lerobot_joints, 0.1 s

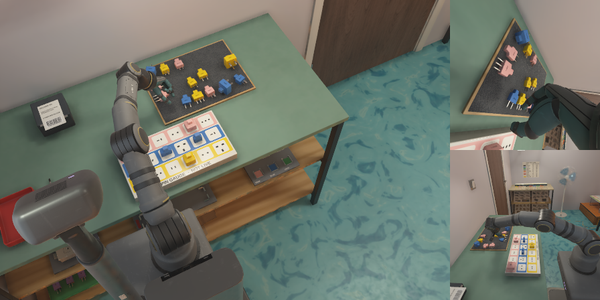R joints -4 55 -26 58 -19 61 23, 576 -199 103, -49 -32 -81, 75 -62 -22, 17, tips 13 19 104, 13 60 105, 5 36 62. Torso joints 485. Base. Camera -441 36 1415, 48 -20 -85, -43 -90 -3
{"j1.pos": -4.3, "j2.pos": 54.5, "j3.pos": -25.9, "j4.pos": 58.1, "j5.pos": -19.3, "j6.pos": 60.8, "j7.pos": 23.4, "grip.pos": 21, "thumb_x.pos": 13.1, "thumb_y.pos": 18.7, "thumb_z.pos": 104.2, "index_x.pos": 13.2, "index_y.pos": 59.8, "index_z.pos": 104.9, "middle_x.pos": 5.3, "middle_y.pos": 36.5, "middle_z.pos": 61.9, "t1.pos": 485.0, "forward.pos": 0.0, "left.pos": 0.0, "turn_left.pos": 0.0}

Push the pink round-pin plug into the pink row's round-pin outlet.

{"j1.pos": -0.1, "j2.pos": 58.2, "j3.pos": -18.3, "j4.pos": 50.0, "j5.pos": -18.9, "j6.pos": 45.4, "j7.pos": 7.5, "grip.pos": 20, "thumb_x.pos": 13.2, "thumb_y.pos": 18.8, "thumb_z.pos": 104.2, "index_x.pos": 13.2, "index_y.pos": 59.7, "index_z.pos": 104.9, "middle_x.pos": 5.3, "middle_y.pos": 36.1, "middle_z.pos": 61.7, "t1.pos": 485.0, "forward.pos": 0.0, "left.pos": 0.2, "turn_left.pos": 0.0}
